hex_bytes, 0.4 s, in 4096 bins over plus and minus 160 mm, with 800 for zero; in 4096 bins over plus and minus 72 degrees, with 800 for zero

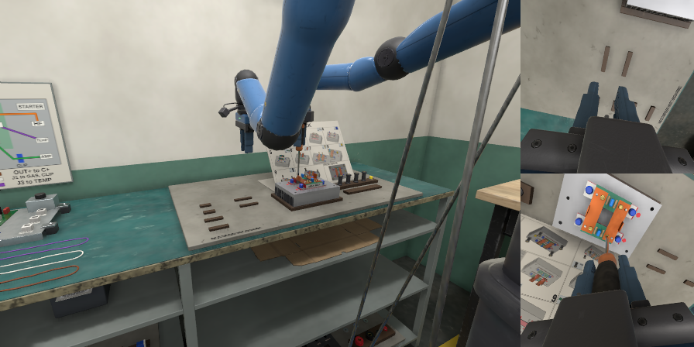R 144 157 936, 0 100 0, -50 0 -87, 30. L -48 169 893, -2 100 7, 43 7 -90, 24. Base. Camera 386, 0 28 96, 100 1 0

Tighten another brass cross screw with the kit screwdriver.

8037FB7A780280163AC8D800800800800800800BED800800800
